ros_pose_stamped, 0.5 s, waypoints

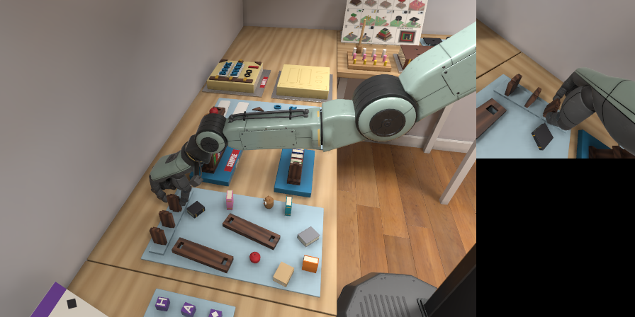R 830 -51 63, 2 0 -100, 99 -15 2, 15, tips 20 32 148, 21 80 149, 8 52 79, -13 49 71. Camera 582 487 690, 9 -75 -66, -100 -9 -3
pose: {position: {x: 0.8300, y: -0.0508, z: 0.0626}, orientation: {x: 0.760, y: 0.650, z: 0.008, w: 0.009}}
gripper: {position: 0.0152}
thumb: {thumb_x: 0.0197, thumb_y: 0.0317, thumb_z: 0.1484}
index: {index_x: 0.0208, index_y: 0.0797, index_z: 0.1494}
middle: {middle_x: 0.0080, middle_y: 0.0523, middle_z: 0.0789}
ring: {ring_x: -0.0134, ring_y: 0.0495, ring_z: 0.0713}

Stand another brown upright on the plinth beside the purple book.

pose: {position: {x: 0.8118, y: -0.0646, z: 0.1419}, orientation: {x: 0.760, y: 0.650, z: 0.008, w: 0.009}}
gripper: {position: 0.0003}
thumb: {thumb_x: 0.0207, thumb_y: 0.0436, thumb_z: 0.1452}
index: {index_x: 0.0223, index_y: 0.0689, index_z: 0.1465}
middle: {middle_x: 0.0080, middle_y: 0.0533, middle_z: 0.0762}
ring: {ring_x: -0.0134, ring_y: 0.0507, ring_z: 0.0675}
